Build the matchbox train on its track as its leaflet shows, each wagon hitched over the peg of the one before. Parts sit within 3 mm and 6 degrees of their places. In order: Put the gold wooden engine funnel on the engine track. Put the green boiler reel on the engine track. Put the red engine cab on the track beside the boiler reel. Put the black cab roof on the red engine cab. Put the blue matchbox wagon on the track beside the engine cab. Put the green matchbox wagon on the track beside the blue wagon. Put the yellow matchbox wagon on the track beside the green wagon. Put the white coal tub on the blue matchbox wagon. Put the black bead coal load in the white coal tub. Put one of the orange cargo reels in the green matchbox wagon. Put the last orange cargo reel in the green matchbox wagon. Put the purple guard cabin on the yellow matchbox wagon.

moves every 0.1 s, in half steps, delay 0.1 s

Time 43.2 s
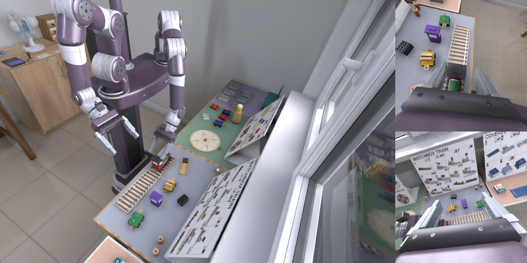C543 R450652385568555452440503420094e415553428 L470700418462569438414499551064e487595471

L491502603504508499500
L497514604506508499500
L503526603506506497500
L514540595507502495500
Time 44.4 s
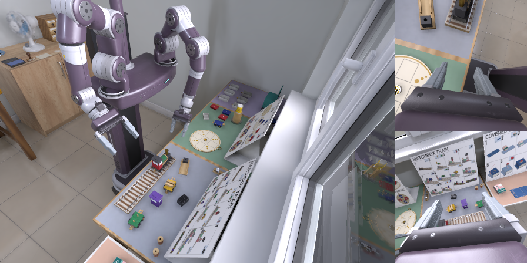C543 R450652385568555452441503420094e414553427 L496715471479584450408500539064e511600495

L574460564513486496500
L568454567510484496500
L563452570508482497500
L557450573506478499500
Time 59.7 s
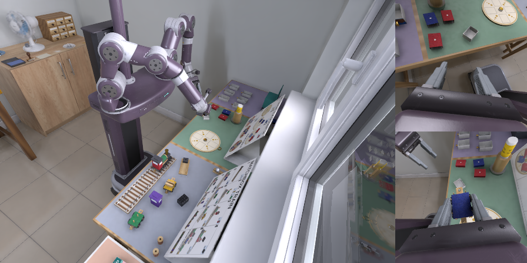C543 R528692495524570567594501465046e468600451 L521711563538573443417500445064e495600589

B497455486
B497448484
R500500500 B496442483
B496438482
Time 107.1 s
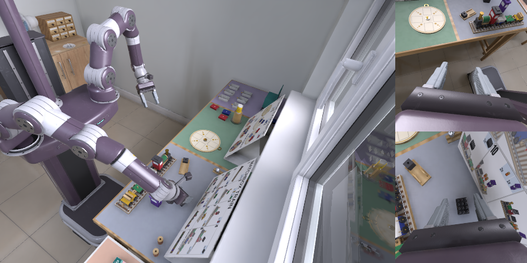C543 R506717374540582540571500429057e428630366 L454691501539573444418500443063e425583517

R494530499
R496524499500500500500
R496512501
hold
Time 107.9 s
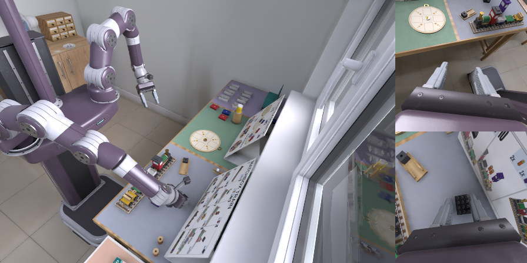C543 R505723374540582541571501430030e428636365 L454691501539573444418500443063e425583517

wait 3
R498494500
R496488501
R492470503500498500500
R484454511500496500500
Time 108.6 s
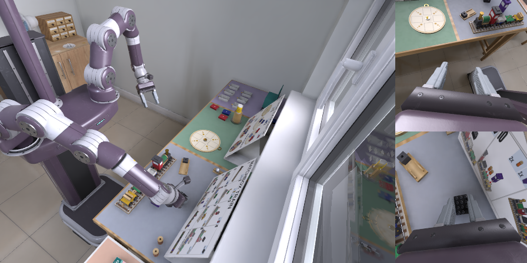C543 R505722374540582541571501430031e428634365 L454691501539573444418500443063e425583517

R460448527500492500500
R438450543500488502500
R426458551500486502500
R420468556502486502500
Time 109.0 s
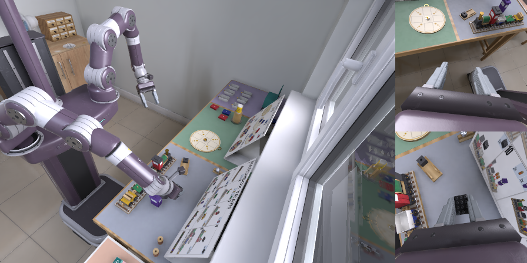C543 R497712380538582542574500433031e424620368 L454691501539573444418500443063e425583518

R422478554502486502500e462454525
R422486552500486502500e460464525
R429492549500486502500
R435496546500488502500
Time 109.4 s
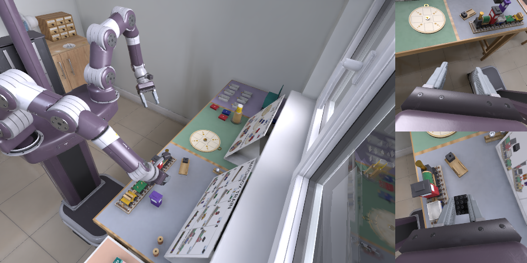C543 R481707392534582546581500441031e415608374 L454691501539573444418500443063e425583518

R444500540500490502500
R451504533502492502500
R462510525502494500500
R470514517500496500500
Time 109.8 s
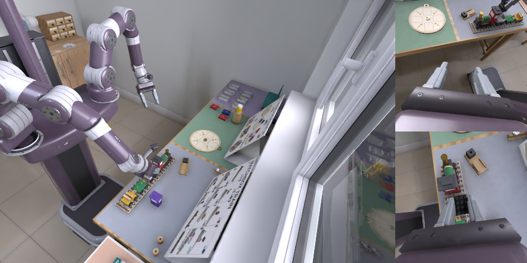C543 R468707401530582548585501447031e410605378 L454691501539573444418500443063e425583518

R482512511
R493508505
R498504500
hold
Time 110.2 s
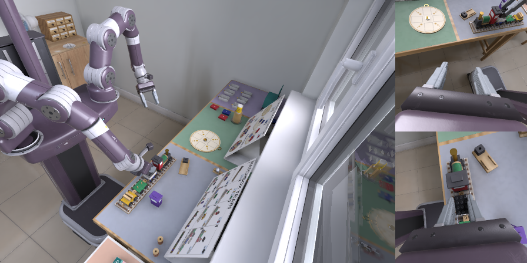C543 R464710403529583549586501448031e409606380 L454691501539573444418500443063e425583518

hold
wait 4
R498500498
R497502496
R497504496502500500500
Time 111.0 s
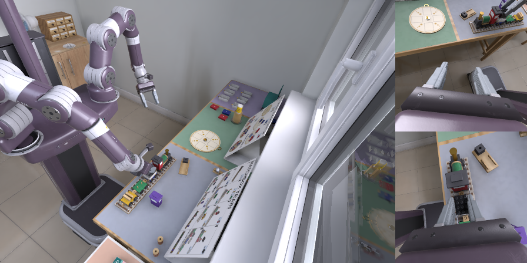C543 R464710403529582549586501448031e409606379 L454691501539573444418500443063e425583518

R500506498
R500508498
R498510498
R498510498
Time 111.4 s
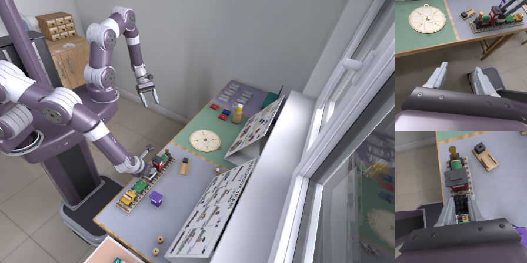C543 R464712403529582549586501448031e409607379 L454691501539573444418500443063e425583518

R498508498
R498508498
R498508500
R500506500
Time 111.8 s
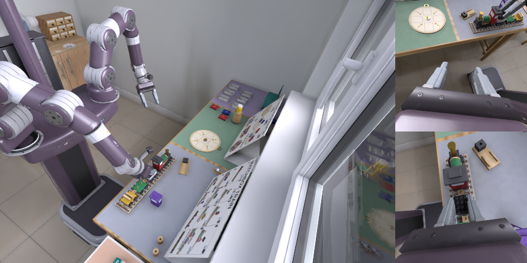C543 R464714403529582549586501448031e410609379 L454691501539573444418500443063e425583518

R500504498
hold
hold
hold
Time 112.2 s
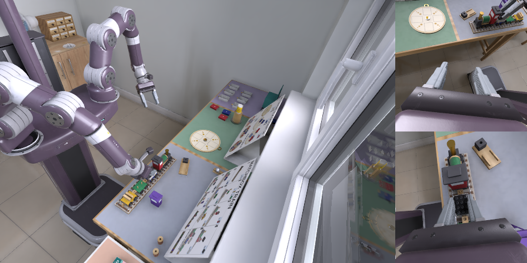C543 R464715403529582549586501448031e410610379 L454691501539573444418500443063e425583518

hold
R498500498500500500515
hold
hold
hold
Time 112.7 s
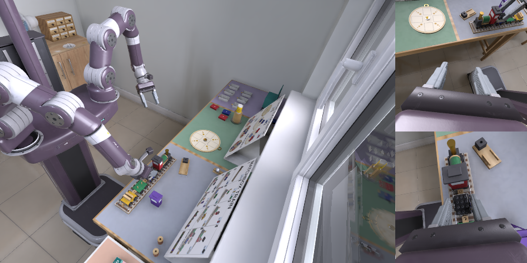C543 R464716403529582550586501448046e410610379 L454691501539573444418500443063e425583518

hold
hold
R500492500
R500486498
R499472494
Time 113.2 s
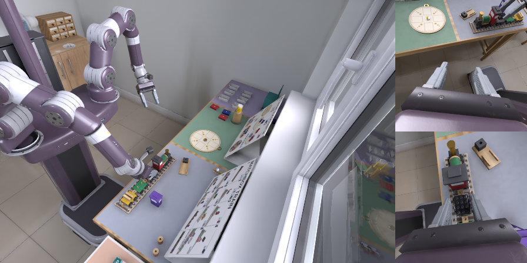C543 R464715403529582549586501448046e410610379 L454691501539573444418500443063e425583518

R503460481
R514456449502504498500
R523462419504508497500
R528474402506510497500
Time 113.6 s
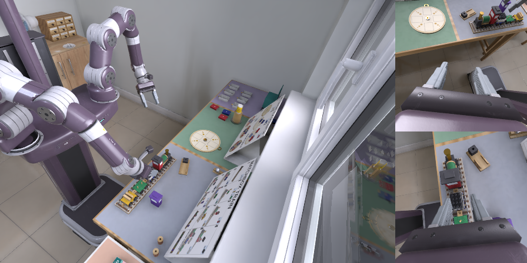C543 R466706395531581549584500446046e408604376 L454691502539573444418500443063e425583518

R530486400506512497500
R529492398504512497500
R529496398504510497500
R529502398504510497500
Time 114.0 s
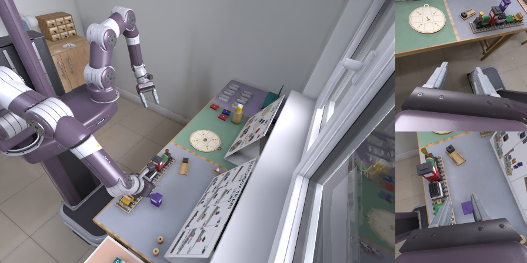C543 R473703373537578550580501440046e409606364 L454691501539573444418500443063e425583518

R529506398503512495500
R529510398503512495500
R527516398503510495500
R528524400501510496500
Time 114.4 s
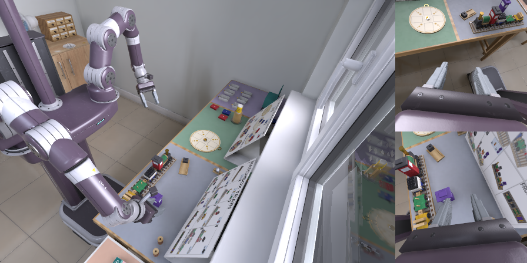C543 R480705351542576550575501434046e412614351 L454691501539573444418500443063e425583518

R527532406501512496500
R520538428501510496500
R514540451501508496500
R508528476
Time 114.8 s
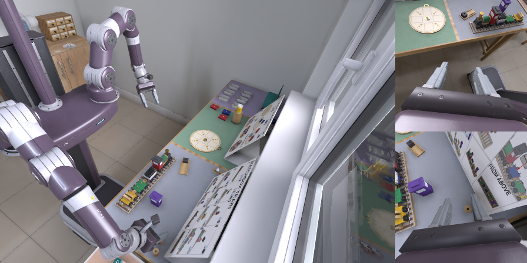C543 R485713333547574548571502429046e413629341 L454691501539573444418500443063e425583518

R503514491
hold
R498500500
hold
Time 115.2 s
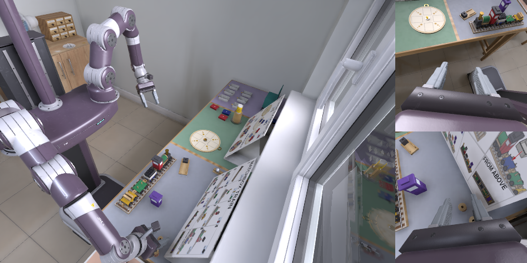C543 R486716331548573548570501428046e413635339 L454691501539573444418500443063e425583518

hold
hold
R496518503500500498493
R494538503500502498488
R496540501
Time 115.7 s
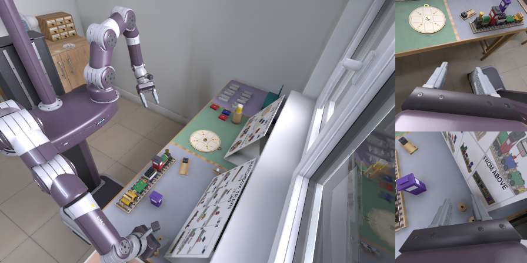C543 R486717331549573548570500428038e413637339 L454691501539573444418500443063e425583518

R498532498
R498518500
hold
hold
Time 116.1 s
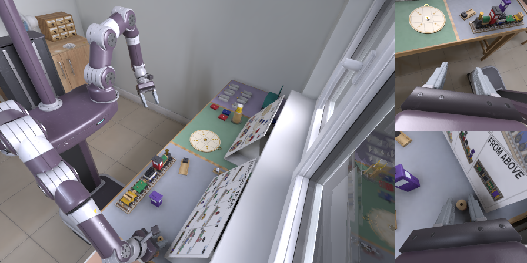C543 R485725331549573547569500428034e413643339 L454691501539573444418500443063e425583518

R498498500500500500482
hold
R498498498
hold
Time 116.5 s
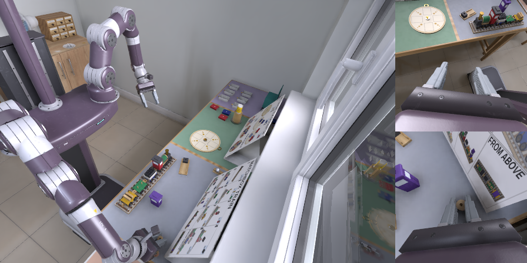C543 R485725331549573547569500428021e413643339 L454691501539573444418500443063e425583518

hold
hold
R498492500
R498486500
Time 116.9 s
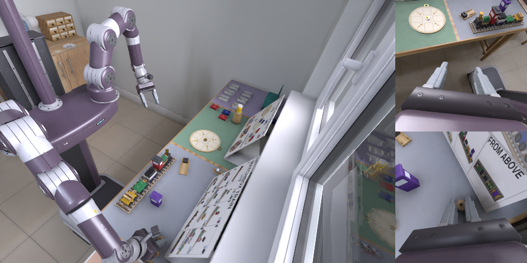C543 R485725331549573547569500428021e413643339 L454691501539573444418500443063e425583518

R495468505500498500500
R492448512500494500500
R483434531500488500500
R473428553500482500500
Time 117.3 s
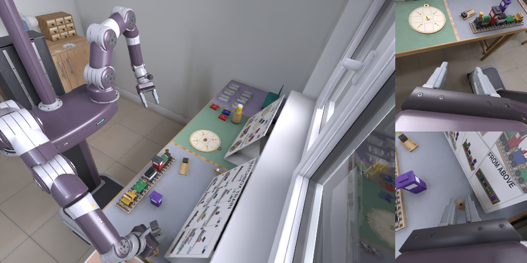C543 R484716333548573548571500429021e413636340 L454691501539573444418500443063e425583518

R463436571500478502500
R459448582502476502500
R456460587502476502500e484450539
R454470589502476502500e485456543 Le500500498
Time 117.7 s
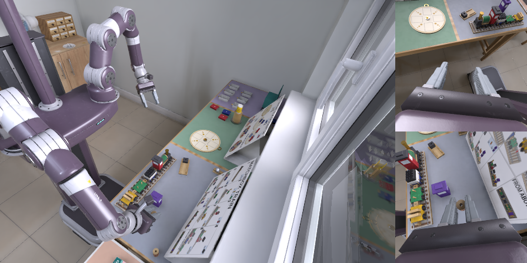C543 R477704349541573554580499441021e411618346 L454691501539573444418500443063e425583518

R453480591502478502500
R451488594502478502500
R453498591502478502500
R456504587500478500500
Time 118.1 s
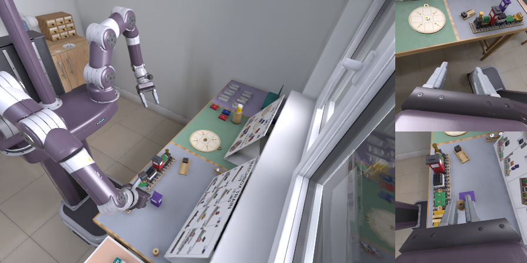C543 R467700369531573561589500454021e408609356 L454691501539573444418500443063e425583517

R459512578500480500500
R463518567502482502500
R471524554502486502500
R477530543500488500500
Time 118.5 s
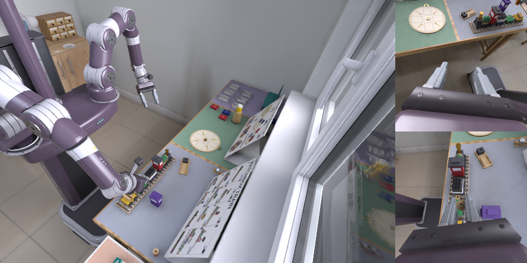C543 R459704385522573564594501467021e407607364 L454691501539573444418500443063e425583517

R482532527500490500500
R489530516
R495522507
R496512501
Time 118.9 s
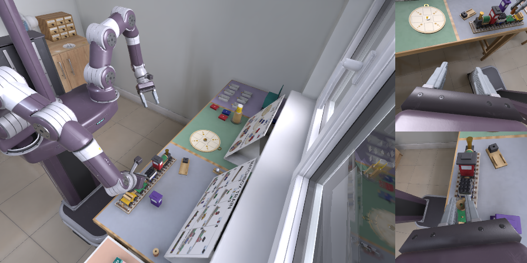C543 R456711391518573566596501472021e409611366 L454691501539573444418500443063e425583517

hold
hold
R500498500500498500500
hold
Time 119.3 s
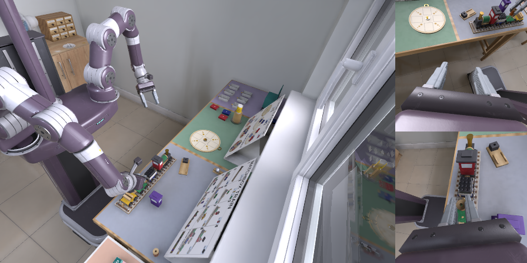C543 R456712391518573565596501472021e409612366 L454691501539573444418500443063e425583517

hold
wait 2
R498500498
R498504498502500498500
R500506498
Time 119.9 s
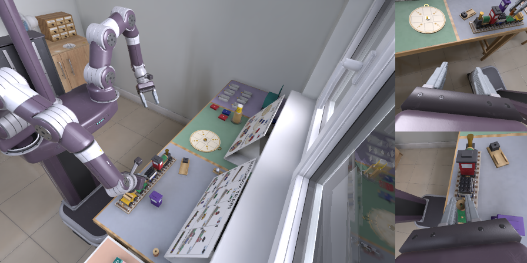C543 R456712391518573566596501473021e410612366 L454691501539573444418500443063e425583517

R500508498
R498508498
R498508498
R498508498
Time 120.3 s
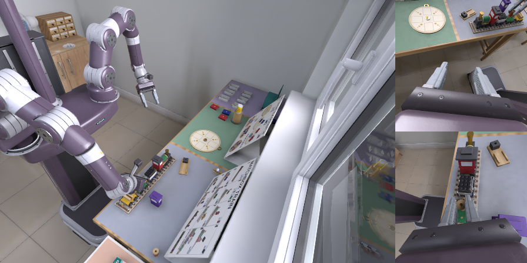C543 R456714391518573566596500473021e410614366 L454691501539573444418500443063e425583517

R498508498
R498508500
R500508500
R500506498
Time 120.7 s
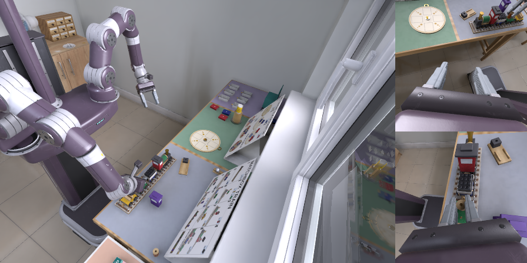C543 R456716391518573566596501473021e410616366 L454691501539573444418500443063e425583517

hold
R498500498
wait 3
R498498500500500500515
hold
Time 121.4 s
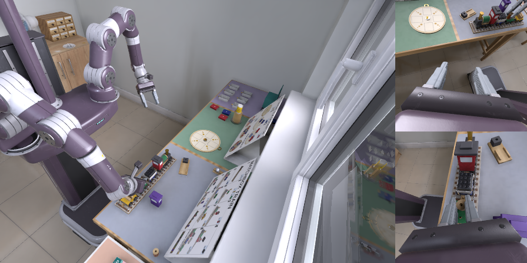C543 R456717391518573566596500473021e411617365 L454691501539573444418500443063e425583517

hold
hold
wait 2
R500494498
R498488498
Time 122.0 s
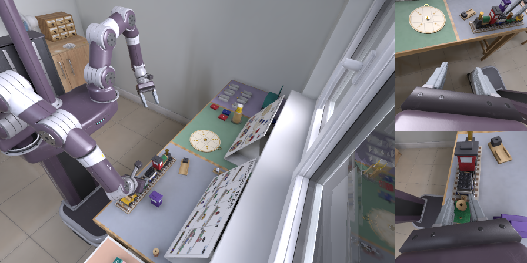C543 R456717391518573566596501473036e411617366 L454691501539573444418500443063e425583517

R498480498
R499472496500502500500
R505460481500506500500
R514454461500510500500
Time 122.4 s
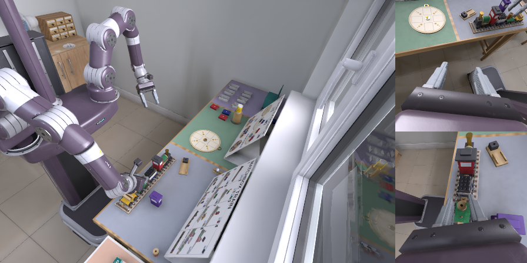C543 R456712390519573566596500472036e410613366 L454691501539573444418500443063e425583517

R524460437502518500500
R532472415502526500503
R535482407502530500500
R536490405502530500504
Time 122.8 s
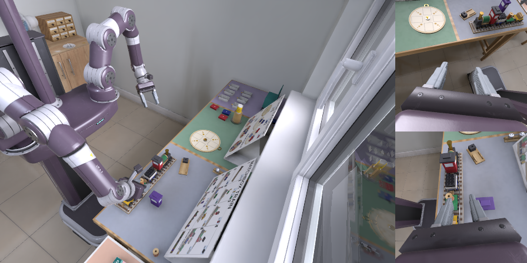C543 R462704375530572562590500457039e407609360 L454691501539573444418500443063e425583517

R536496405502530498500
R536498403502532498504
R534502403500532498500
R534508403500530498500
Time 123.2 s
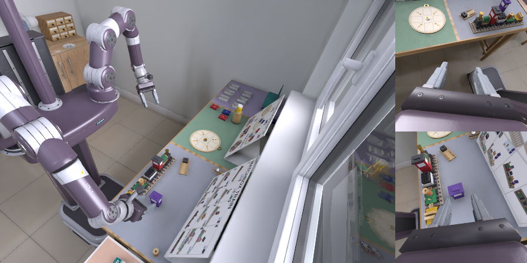C543 R470703354544571555578501437047e406612351 L454691501539573444418500443063e425583517

R536512403500530498500
R536516405500532498500
R533524407500532498500
R530532412499530496500
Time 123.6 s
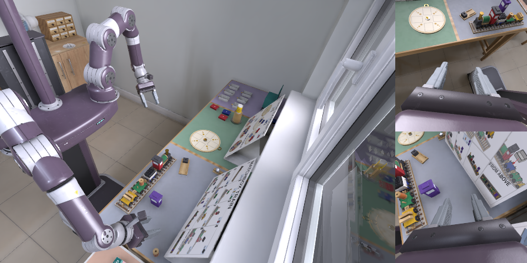C543 R478707333556570544561501421047e407619342 L454691501539573444418500443063e425583517

R523538433499524496500
R515538457500516498500
R508526478
R503512493498504498500
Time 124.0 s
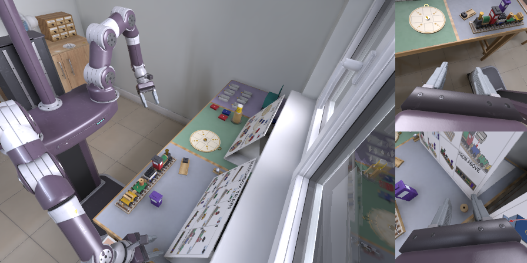C543 R483715320562569536549501413047e408631336 L454691501539573444418500443063e425583517

R498504500
hold
R498500500
hold
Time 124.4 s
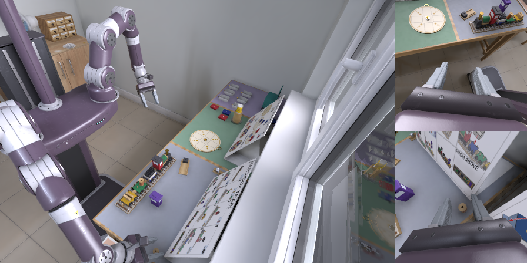C543 R483716319563569535548500412047e407633336 L454691501539573444418500443063e425583517

hold
R498518500500500500492
R496536503500500500487
R496538501
R498530500
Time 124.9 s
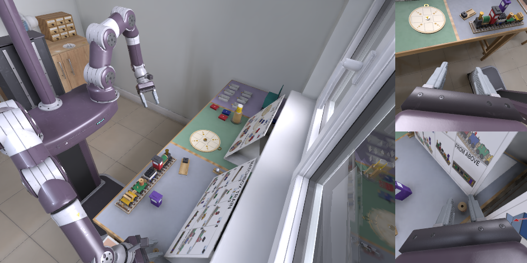C543 R483720320563570535548501412034e408637336 L454691501539573444418500443063e425583517

R498518500
hold
hold
R498498500500500500482
